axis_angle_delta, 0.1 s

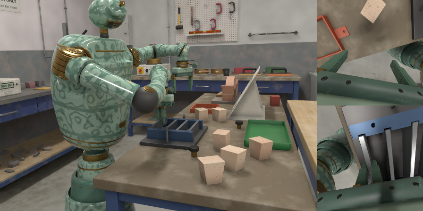R 325 50 61, 0 -1 -100, 100 -1 0, 10. L 336 377 160, 0 -1 -100, -53 -85 0, 110. Base. Camera 728 -1069 368, -34 92 -19, 94 34 -3

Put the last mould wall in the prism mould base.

right position: -0.1 0.1 -0.4; rotation: -0.96 -0.26 0.07 0.1; gripper: 0.0
left position: 0.0 0.0 0.0
base: 0.0 0.0 0.0
